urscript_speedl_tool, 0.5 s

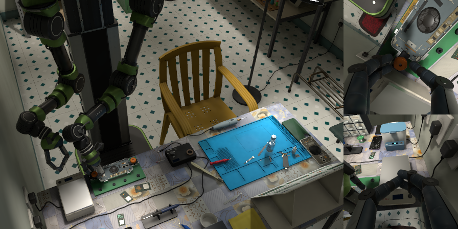R -447 1241 895, 34 58 -74, -91 0 -42, 0, tips 0 -3 141, 12 3 145, -12 2 145. L -326 1339 940, -1 100 0, 83 0 -56, 32, tips 0 25 146, 12 -24 146, -12 -24 147. Base. Camera 1398, 1 72 70, 100 -1 0

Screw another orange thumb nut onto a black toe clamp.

speedl(in_tool([0.000, 0.000, 0.000, 0.00, 0.00, 0.00]), a=5) # right
rq_move(255) # right
set_thumb([0.000, 0.053, -0.033]) # right
set_index([0.000, -0.046, -0.027]) # right
set_middle([0.000, -0.046, -0.027]) # right
speedl(in_tool([0.000, 0.000, 0.000, 0.00, 0.00, 0.00]), a=5) # left
rq_move(192) # left
set_thumb([0.000, 0.000, 0.000]) # left
set_index([0.000, 0.000, 0.000]) # left
set_middle([0.000, 0.000, 0.000]) # left
set_base([0.000, 0.000, 0.000])
